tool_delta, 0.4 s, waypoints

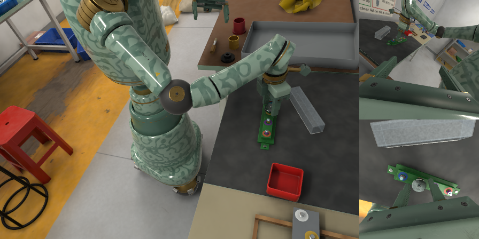R 182 635 579, -1 100 0, 25 1 -97, 47. L 33 483 933, -3 28 -96, -95 -31 -6, 110. Base. Camera 682, -14 74 66, 98 18 0

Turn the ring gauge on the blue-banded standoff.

R500501500500499397500 L500500500 B500500500
